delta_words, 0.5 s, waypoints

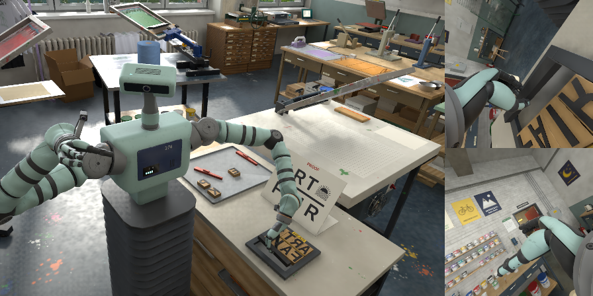R -241 406 638, 93 -3 -38, -36 -35 -86, 81, tips 13 -10 103, 18 89 104, 3 90 105. L 299 1029 1023, 16 97 -19, 76 0 65, 15, tips 13 -25 104, 19 -52 105, 3 -54 105. Base. Camera 1083, 4 49 87, 100 -9 0

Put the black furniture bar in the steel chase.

R right 0 L right 1 down 14 away 3 tipaway 1 ccw 3 close 15t502480493i499513495m500506497 B500500500
